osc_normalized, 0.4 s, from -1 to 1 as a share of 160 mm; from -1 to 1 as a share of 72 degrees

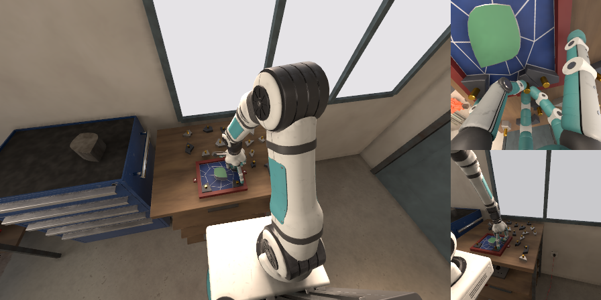R 485 42 50, 6 -12 -99, 41 -90 14, 6, tips 0 -11 146, 99 -33 140, 8 9 147, -6 8 146, -89 -29 145. Base. Camera 17 176 804, 61 -10 -79, -16 -99 0

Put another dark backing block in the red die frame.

[0.004, -0.001, -0.006, 0.000, 0.000, 0.000, 0.82, -0.006, -0.130, 0.065, 0.007, -0.001, -0.010, 0.078, 0.103, 0.060, -0.065, 0.075, 0.043, -0.008, -0.006, -0.007, 0.000, 0.000, 0.000]
